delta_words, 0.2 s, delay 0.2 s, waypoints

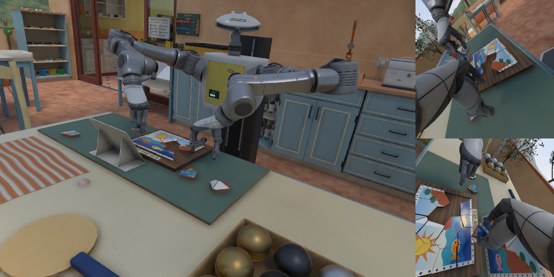R -214 337 897, -3 100 5, 41 5 -91, 15, tips 15 29 134, 17 72 136, 7 47 74, -11 45 65. L 16 373 806, -3 100 2, 88 4 -47, 43, tips 12 -10 134, 16 -92 135, 7 -47 80, -11 -43 71. Base. Camera 444, 3 37 93, 100 -8 0

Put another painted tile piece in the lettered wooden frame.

R right 111 down 14 near 46 tipaway 1 ccw 26 close 14t500505499i500495499m500500500r500500500 L right 18 near 45 ccw 26 open 1t499500500i500500500m500500501r500500501 B500500500
